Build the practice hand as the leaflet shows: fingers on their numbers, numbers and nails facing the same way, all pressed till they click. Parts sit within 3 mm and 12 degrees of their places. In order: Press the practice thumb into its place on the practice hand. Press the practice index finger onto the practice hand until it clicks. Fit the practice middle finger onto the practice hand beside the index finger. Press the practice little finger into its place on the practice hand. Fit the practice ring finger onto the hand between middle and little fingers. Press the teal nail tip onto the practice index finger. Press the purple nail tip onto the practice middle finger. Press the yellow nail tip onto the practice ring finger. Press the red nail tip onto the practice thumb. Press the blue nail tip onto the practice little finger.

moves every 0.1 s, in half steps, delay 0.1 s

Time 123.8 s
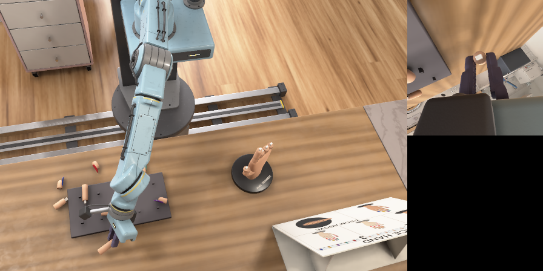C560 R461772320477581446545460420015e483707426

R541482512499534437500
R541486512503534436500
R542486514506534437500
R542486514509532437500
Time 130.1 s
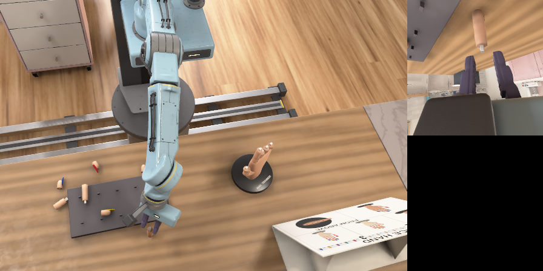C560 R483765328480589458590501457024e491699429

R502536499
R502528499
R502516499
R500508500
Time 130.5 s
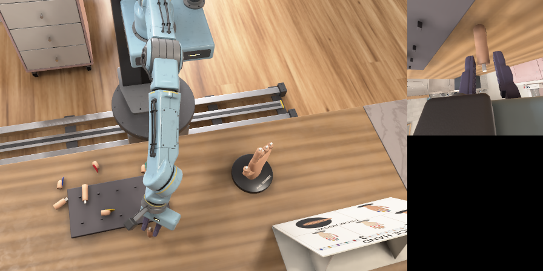C560 R483771328479589459590501456024e491702428

R500502500
hold
hold
R500500500500500500476
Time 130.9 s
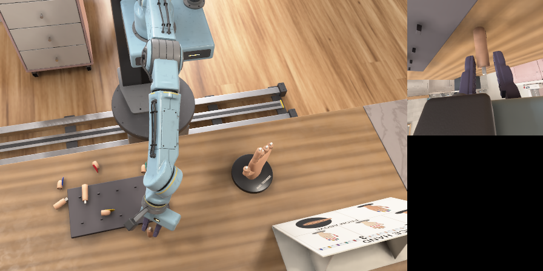C560 R483772328479589459590501456024e491703427

hold
hold
hold
hold
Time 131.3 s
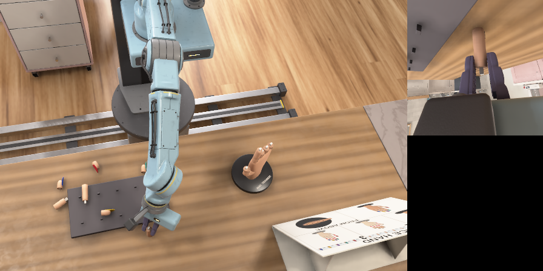C560 R483772328479589459590501456016e491703427

R500494500
R503484500
R513464505e519478509
R528444512e528462515
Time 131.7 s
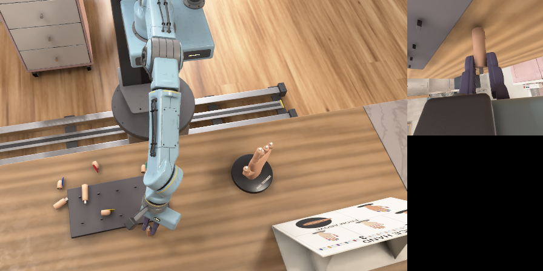C560 R484770328479589459590501456016e491702428

R547422518e531448522
R558408522e533440528
R569406527e538442532
R575408532e542448534
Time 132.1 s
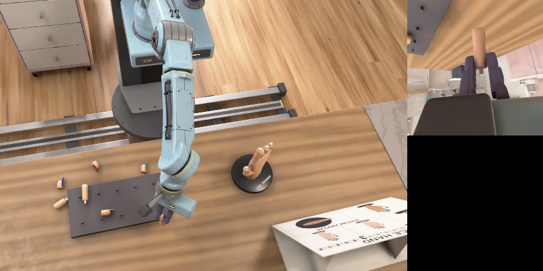C560 R495752332479588458590500456016e498691432

R580412536501502502500e543454536
R584416538501504502500
R588422540500506500500
R590430543500508500500
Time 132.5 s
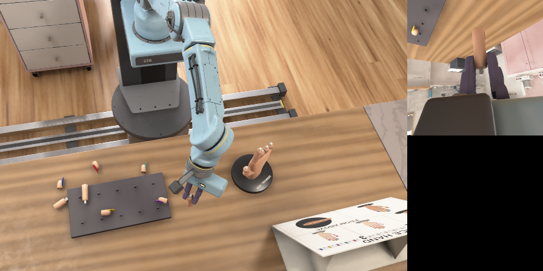C560 R512733340478588459589501455016e507681440

R597436549502512499500
R598444550502516499500
R600452554502516499500
R601460555502516499500
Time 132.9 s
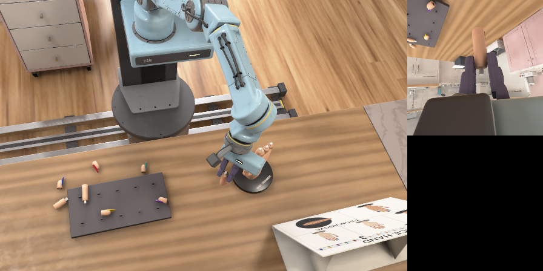C560 R534720350475589461584500446016e518677447

R604468559502516499500
R603480561501516502500
R596498564501516502500
R586516564500514500500
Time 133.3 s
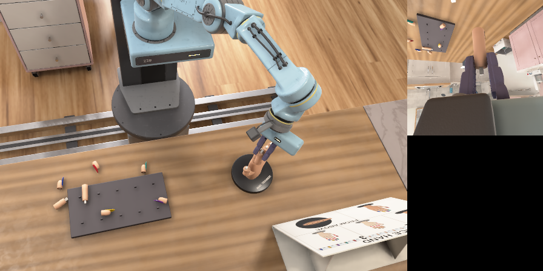C560 R556714364471589465578500437016e530682451

R564532558500512500500
R540540545500510500500
R517538527502508499500
R504528512
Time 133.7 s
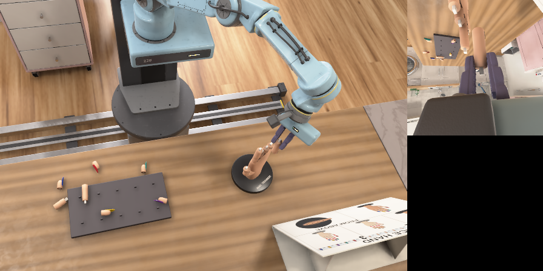C560 R568721375468589468572501430016e539682459

R498514504
hold
hold
hold
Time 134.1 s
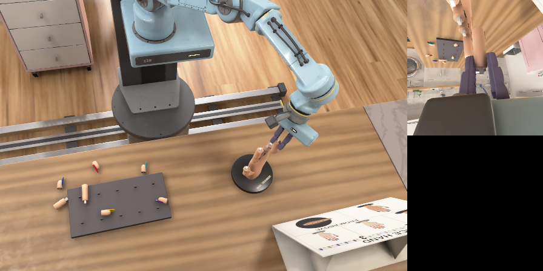C560 R568723376468589469571500430016e540680460

R500500500
hold
R496500501
R484500504501500502500
R473504507502500503500
R469510508502498503500
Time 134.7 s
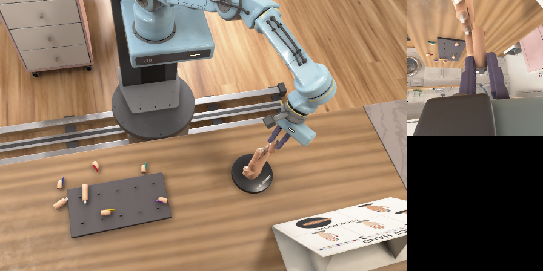C560 R566724376468589469571501430016e539678461

R473516507502498503500e499480516
R485514503
R497514502
R500512500
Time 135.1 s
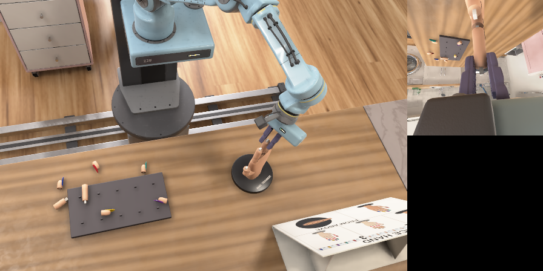C560 R561727377466589470572504430016e538674464

hold
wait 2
R500502500
R500506500
R500512500
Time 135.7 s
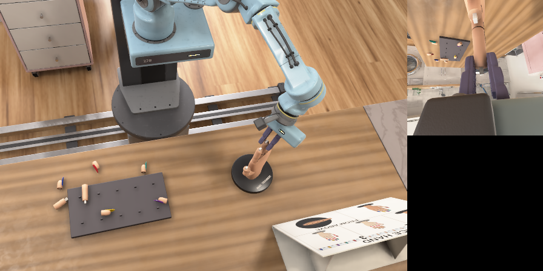C560 R561728377466589470572503430016e539674464

R500516500
R500520500501500502500
hold
R500520500
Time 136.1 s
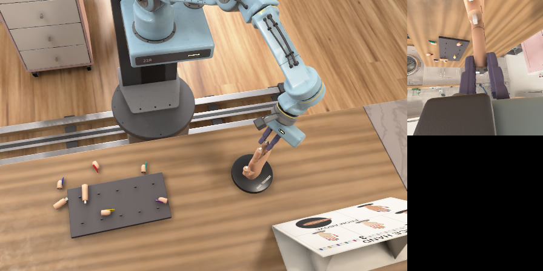C560 R561728377466589468572503430016e539674464

hold
hold
R502504499503500500500
R501508502
R501508502503500500500
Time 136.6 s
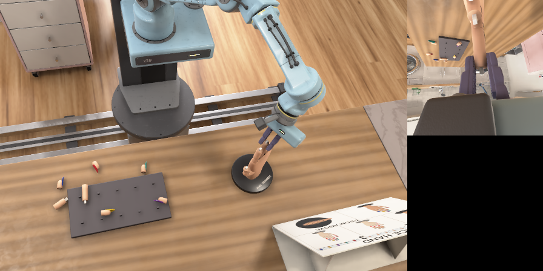C560 R561728377466589469572503430016e539674464

R501508502
hold
hold
R500500500500500500500
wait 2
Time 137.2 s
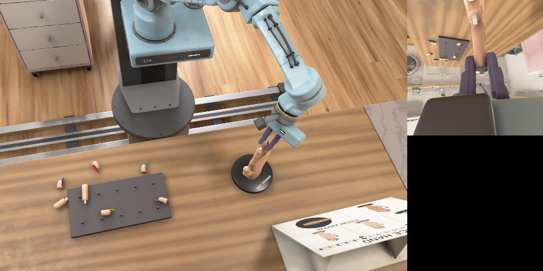C560 R561728377466589469572503431016e539674465

hold
R500500500500500500510
R500500500500500500509
hold
R502500499
R500502500
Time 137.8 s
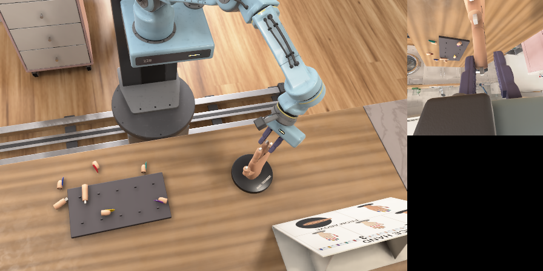C560 R561728377466589469572503430025e539674465

R498502504502500499500
R496500505
R497488502
R493476500499506498500
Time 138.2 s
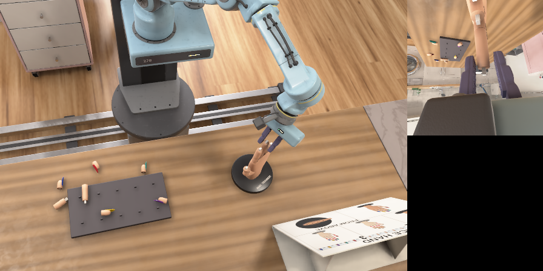C560 R561728378466589469572503430025e539673465

R477464495495516496500
R456458490491526491500
R430460484487540485500
R409472479482554481500
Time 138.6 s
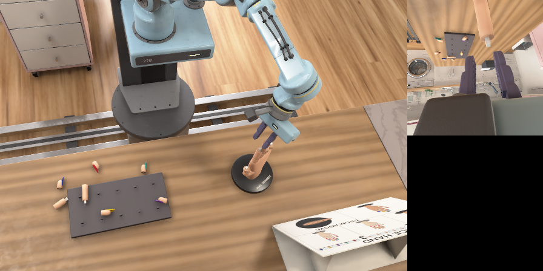C560 R554720377466589470561496421025e536670465

R394492475479560478500
R391508475478562479500
R386518476478564479500
R390528473478562479500e475492489
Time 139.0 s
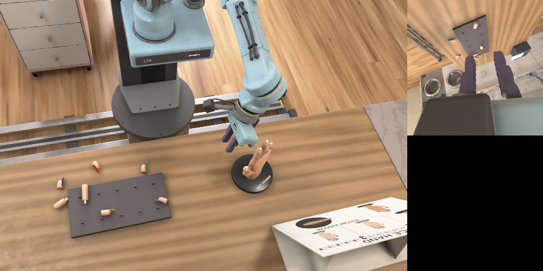C560 R531719371467590471517476405025e527663465

R387536473476564478500e476500483
R391540475479564478500e474506477
R392542477479564478500
R396544476478562479500
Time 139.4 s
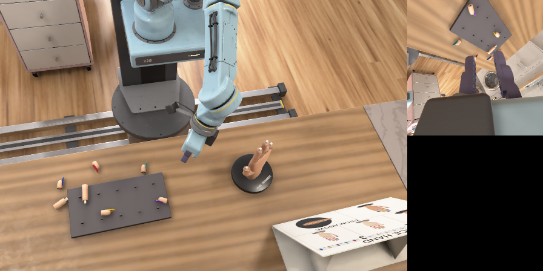C560 R506727366468591472466462414025e521663461

R392550477478564479500
R394550475479562481500
R396550476479564481500
R396552476479566481500e470540455
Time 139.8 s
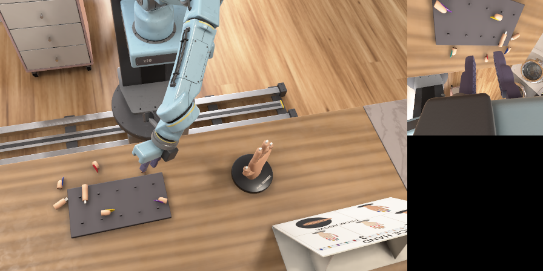C560 R483738361469591472425458448025e514667453

R399552476479562481500e467542455
R396554476479564481500e461546452
R394554475478564479500e453550452
R398554475479564481500
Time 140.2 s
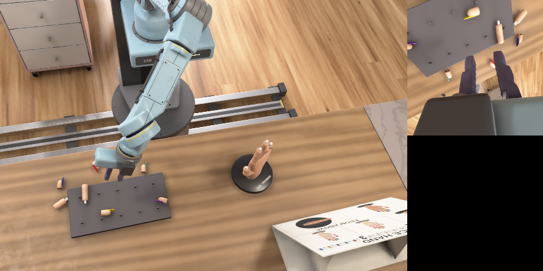C560 R460749355469591473406467497025e506676443

R400556478479564481500
R398558478479564481500
R398556478479564481500
R402554477480562482500
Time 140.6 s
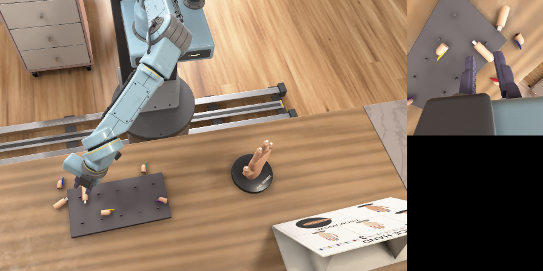C560 R438762350469591473413484547025e494689433

R416548479484552484500
R438538486487538489500
R460528492493524493500
R479518495495512496500
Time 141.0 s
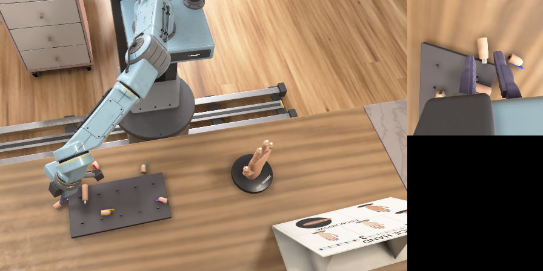C560 R421772347469592474434499575025e481703427

hold
R500500500500502500500
hold
R500500500
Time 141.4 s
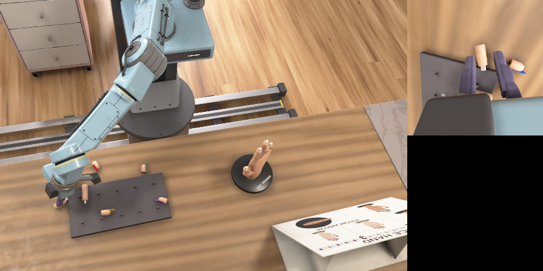C560 R420773346469592474437501578025e478705426

R502504499500498500500
R504510499
R507518500500498500500
R507528500502498499500
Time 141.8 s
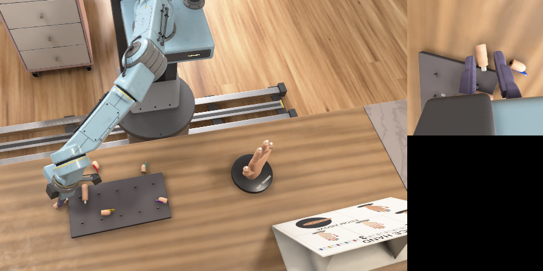C560 R420774346469592474437501577025e478706426

R504530499502498499500
R498522501
R498512501
hold
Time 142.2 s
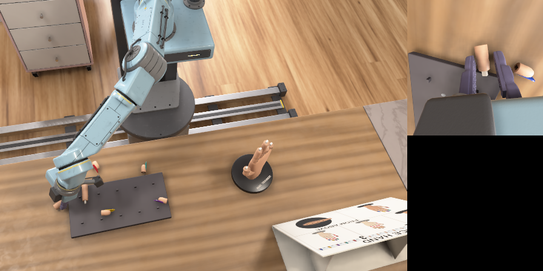C560 R421780346470592474436501577025e478709425

hold
hold
R500500500500500500475
hold
hold
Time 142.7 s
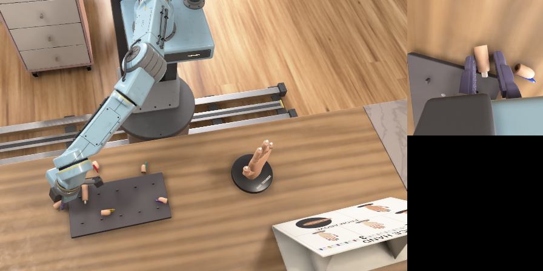C560 R421780346470592474436501577023e478709425

hold
hold
hold
R500498500
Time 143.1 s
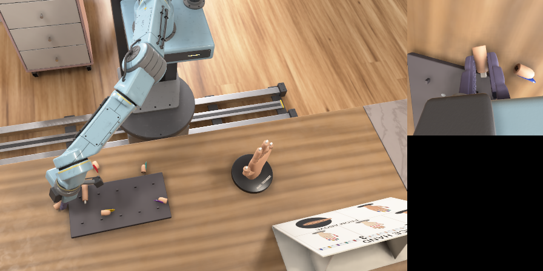C560 R421780346470592474436501577016e478709425

R501492502500498500500
R507484507501492502500
R518474519502480503500
R532464534505466504500e534430520
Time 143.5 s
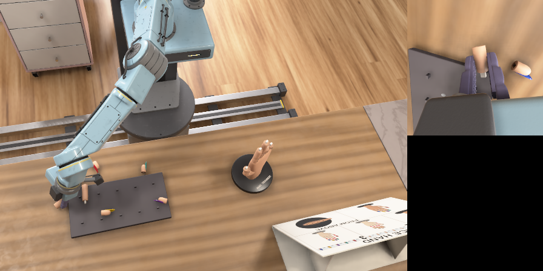C560 R422778347471592473432500574016e479707426

R548458549507448507500
R565460557507436510500
R576460558507430513500
R580460553506428515500
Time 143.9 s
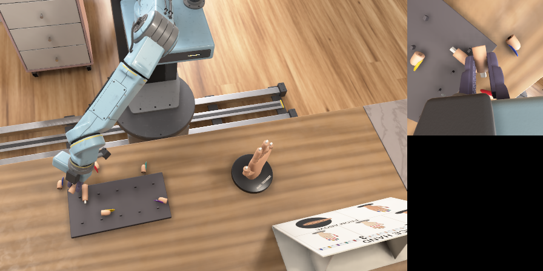C560 R433769358477591466409492540016e486687433

R585462547504428516500
R589462545503428518500
R592464542501428519500
R591466538500430520500
